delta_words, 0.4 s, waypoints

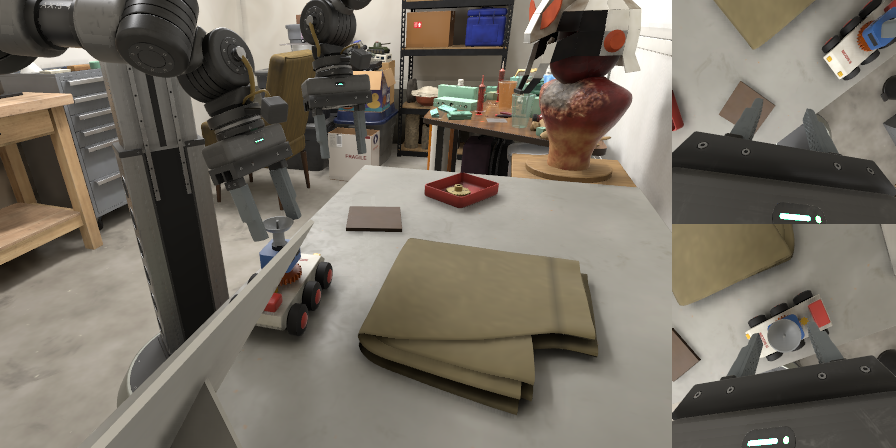R -88 239 526, 30 94 -18, -51 0 -86, 64. L 7 201 739, 10 96 -28, -95 0 -32, 57. Base. Camera 373, -1 42 91, 100 3 0

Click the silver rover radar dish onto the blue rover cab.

R left 14 up 41 away 8 L right 0 B500500500
